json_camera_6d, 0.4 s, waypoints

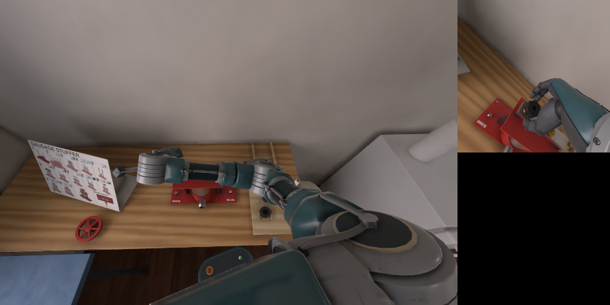R -220 57 637, 2 53 85, -15 -84 52, 46, tips 15 16 124, 24 77 126, 7 77 125, -10 40 64, -21 39 58. Base. Camera 839, 0 -56 -83
{"arm": {"position": [-0.220, 0.057, 0.637], "rotation": [-0.988, 0.139, -0.067, -0.153, -0.837, 0.525], "gripper": 0.046, "thumb": [0.015, 0.016, 0.124], "index": [0.024, 0.077, 0.126], "middle": [0.007, 0.077, 0.125], "ring": [-0.010, 0.040, 0.064], "little": [-0.021, 0.039, 0.058]}, "base": [0.000, 0.000, 0.000]}

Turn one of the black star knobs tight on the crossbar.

{"arm": {"position": [-0.217, 0.057, 0.639], "rotation": [-0.520, 0.715, -0.468, -0.854, -0.445, 0.269], "gripper": 0.046, "thumb": [0.014, 0.016, 0.124], "index": [0.024, 0.077, 0.126], "middle": [0.007, 0.077, 0.125], "ring": [-0.010, 0.040, 0.066], "little": [-0.021, 0.039, 0.059]}, "base": [0.000, 0.000, 0.000]}
